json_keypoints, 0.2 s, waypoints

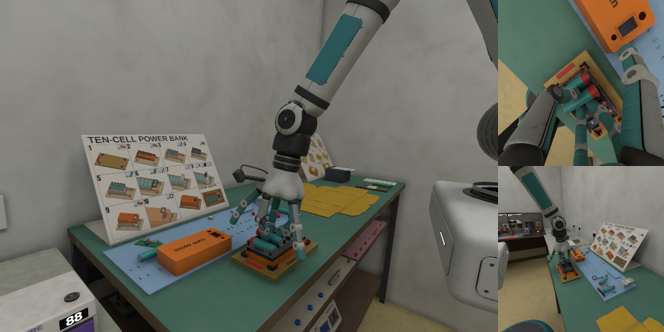R 455 61 68, 13 12 -98, -15 -98 -14, 16, tips 0 -16 147, 89 -29 145, 10 13 147, -10 13 147, -97 -32 142. Base. Camera 221 526 305, 53 -83 -16, -84 -54 3
{"arm": {"points": [440.2, 46.1, 186.1, 458.0, 78.7, 70.5, 452.4, 43.2, 65.4], "thumb": [0.0, -16.1, 146.7], "index": [89.3, -29.0, 145.3], "middle": [9.5, 12.8, 147.1], "ring": [-9.5, 13.5, 147.4], "little": [-97.1, -31.5, 141.9]}, "base": [0.0, 0.0, 0.000]}

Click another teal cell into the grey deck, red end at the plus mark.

{"arm": {"points": [440.1, 46.3, 185.3, 456.8, 71.6, 68.7, 453.5, 50.7, 65.6], "thumb": [0.0, -12.1, 145.7], "index": [89.0, -28.9, 145.5], "middle": [8.5, 9.8, 146.1], "ring": [-8.6, 10.4, 146.4], "little": [-98.1, -31.5, 140.9]}}
